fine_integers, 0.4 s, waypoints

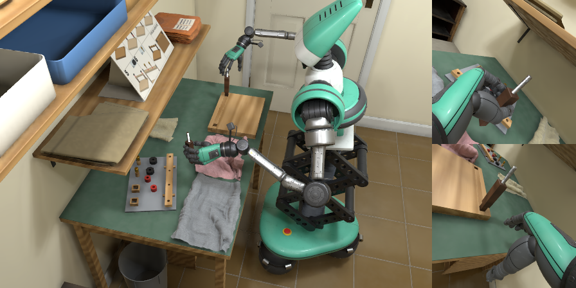R 509 -385 86, 10 16 -98, 50 84 18, 96, tips 15 -12 123, 21 104 125, 4 107 125, -12 107 121, -28 104 102. L 533 313 160, 87 -41 -26, -43 -90 -1, 19, tips 16 -28 124, 21 -62 127, 4 -62 125, -13 -61 122, -27 -62 109. Base. Camera 133 1469 1286, 18 -72 -67, -97 -25 0
50902,-38498,8586,8195,29657,2745,9600,1520,-1220,12286,2126,10418,12475,431,10673,12512,-1235,10717,12118,-2809,10407,10210,53327,31341,16030,22473,-5245,17255,1939,1596,-2775,12448,2072,-6223,12707,408,-6205,12521,-1263,-6108,12198,-2650,-6234,10939,0,0,0

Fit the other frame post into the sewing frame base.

50914,-38493,8610,8195,29654,2740,9600,1513,-1233,12281,2131,10579,12378,436,10682,12512,-1229,10714,12122,-2866,10434,10223,50812,20547,15984,19241,-9703,14643,493,1624,-4261,12059,2045,-5536,12529,423,-5892,12403,-1234,-5838,12110,-2647,-6239,10938,-14,-1,0
